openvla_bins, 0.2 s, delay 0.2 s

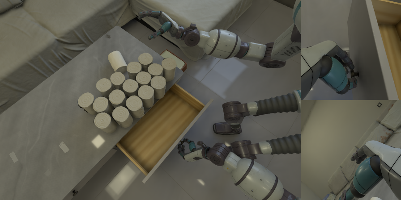R -20 -377 790, -92 35 -19, -37 -92 13, 111, tips 21 -6 153, 30 124 155, 6 125 154. L 208 273 968, -22 -35 91, 50 -84 -21, 24, tips 23 -38 151, 31 -84 155, 6 -80 153. Camera 1317, -4 -38 -92

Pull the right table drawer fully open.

121 131 125 153 135 138 236 128 128 128 128 128 128 128 128 128 128 128 128 128 128 128 114 126 139 129 127 121 128 128 120 129
